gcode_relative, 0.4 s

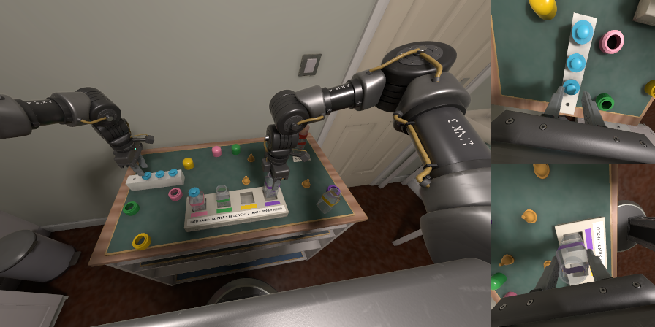R 468 -159 143, 0 0 -100, -100 -6 0, 49. L 611 346 124, 0 -1 -100, -100 2 0, 34. Base. Camera 129 -11 638, 66 -9 -75, -14 -99 0

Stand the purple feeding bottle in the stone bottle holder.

T1 G91 G1 X-0.8 Y0.0 Z-0.4 A0.0 B0.1 C-1.1 S44.4
T2 G91 G1 X1.9 Y2.9 Z-1.0
